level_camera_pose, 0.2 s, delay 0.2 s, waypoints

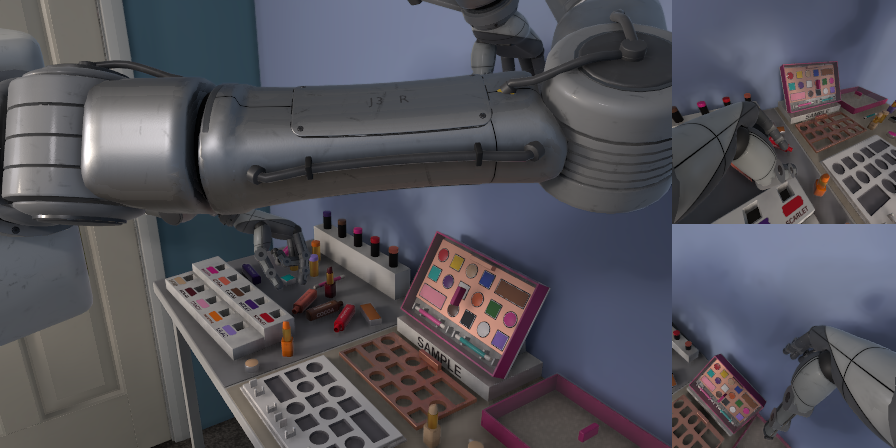R 215 191 808, 0 100 0, 71 0 71, 104, tips 9 -10 133, 25 112 135, 7 113 135, -11 113 131. L -96 506 942, 23 80 -56, -93 1 -37, 14, tips 15 -30 134, 17 -72 136, 7 -47 79, -11 -44 70. Camera 614, -1 39 92, 100 3 0
R554548452500600500571500571104t500500500i500500500m500500500r500500500 L476627486523580444407501463014t500500500i500500500m500500500r500500500

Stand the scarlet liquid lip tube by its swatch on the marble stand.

L489628486501600503400501504022t499505501i500494499
